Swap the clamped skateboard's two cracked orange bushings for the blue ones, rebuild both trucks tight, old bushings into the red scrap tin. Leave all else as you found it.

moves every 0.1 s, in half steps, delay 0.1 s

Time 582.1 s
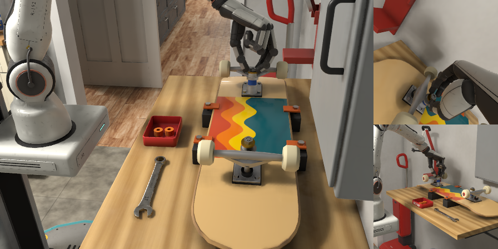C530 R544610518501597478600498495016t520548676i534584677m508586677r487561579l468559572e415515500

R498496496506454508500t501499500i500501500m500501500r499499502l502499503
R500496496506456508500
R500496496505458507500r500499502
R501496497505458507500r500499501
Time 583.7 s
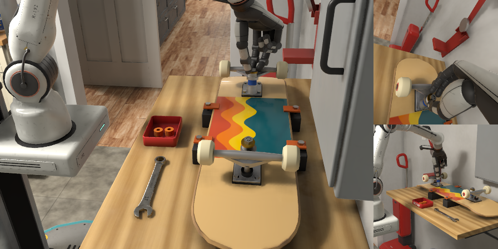C530 R544610517500599484570512571016t521548676i534584678m509585677r486557593l470556584e424518496

R496498500499510498500t500505498i499498499m499498499r500500499
R497498499500516496500t502517494i498493497m499492496r500500496l500501497
R497498499499524494500t503528489i497488495m499487493l501500496
R497498497499534492500t504530488i498487495m499485493r500500496l501501496
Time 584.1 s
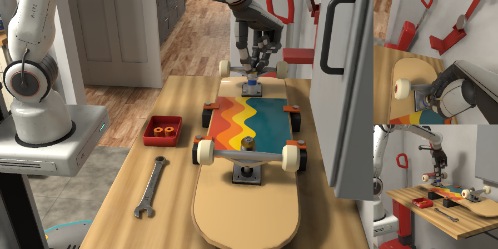C530 R544610517501599483575510565010t521551676i533581677m509583678r486557593l470556584e422517496

R497500499499540492500t503530488i498487495m499484492r500500496l501501496
R497500499497542493500r500500496
R497500499496542491500r500501496l500501497
R497500499496542491500r500501496l500501497
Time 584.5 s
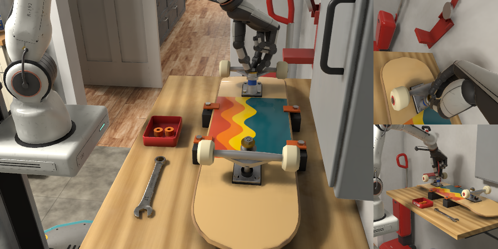C530 R544610518502598482592505538007t520553675i534579677m508584678r486557587l470557578e415515498

R497500499499542492500
R499500498499542492500t505528489m500483492r499501496l500501497
R499500498497544493500
R499500498496548491500
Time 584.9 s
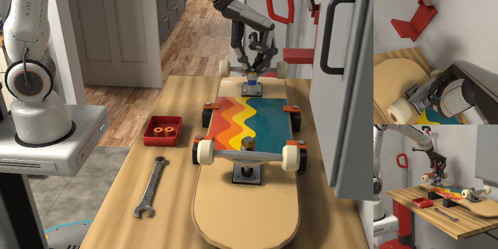C530 R544610518503598481600499508007t520553675i534579677m509584678r486558582l469558574e414515500

R499500498496552491500t505527490r500502498l500501498
R499500498497560488500
R499500498496570486500
R499500498496578486500t505526490i497490496m498484492r499501499
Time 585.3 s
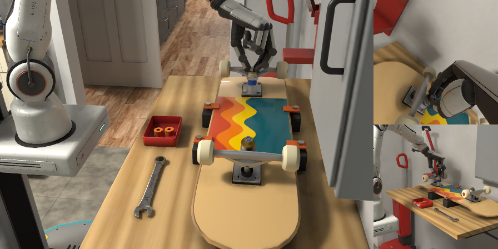C530 R544610518503598478594490467008t520553675i534579677m510584678r486560580l469560572e419516505

R499500498496578486500
R498500496496578486500t504525490
R498500496496580486500m500485493r500501500
R498500496496582486500
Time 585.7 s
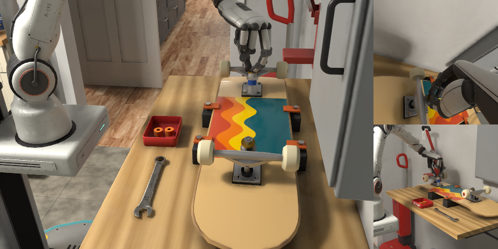C530 R544610518501597476558480421007t521552675i533579677m508583678r485561579l469560572e433524515

R499500498496580486500t503526490
R499502498498562490500
R497502497498530496500
hold
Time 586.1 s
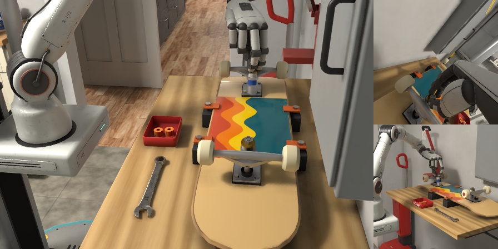C530 R545610518499596474512474404008t520552675i533579676m509583678r486561579l469560572e446535521

R496500495
hold
R496500495502498504500t502513496i499495498m499492496
R496498495502496504500t500501500i500501500m500500501
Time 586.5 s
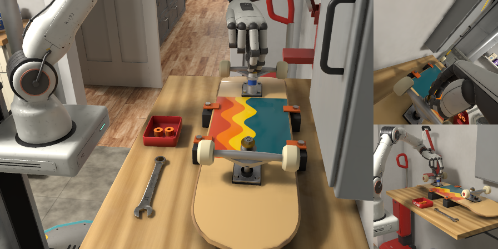C530 R545610518498596473512473404008t521552675i533579677m509583678r486561579l469560572e446535521

R496498495502490504500t500499500m500501500
R494498496502486504500t500499500i500501500m500502500
R494498496503468507500t500499500i500502500m500504500
R495500498504442514500t500499499i500502500
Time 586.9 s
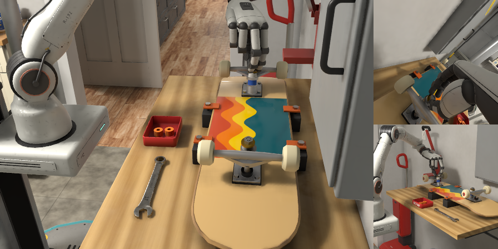C530 R545610518498596473521474406012t521549676i533581677m509585678r486561579l469560572e444534521

R494498496505426515500i500502500
R494498496505422515500t499500499i500501500
R494498496505420515500
R494498496505420517500t499502500
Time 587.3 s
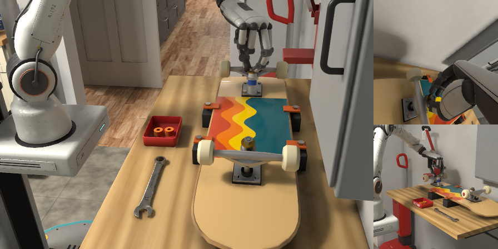C530 R545610518500597474575483436017t521547675i533583677m509587678r486561579l469560572e427520510

R494496496507422517500t499502500
R495496498506424515500t500501500r501500500l499500500
R495496498507432512500i500499500
R497496497507442510500
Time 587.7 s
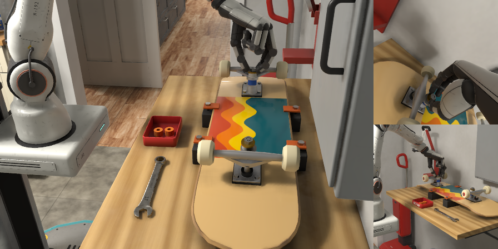C530 R544610518501597477597494479016t520548675i534584677m509587678r486561579l468560572e418516504

R498496496506450508500r499500500l501500500
R498496496506454508500i499498499
R498496496505456507500
R500496496505458507500
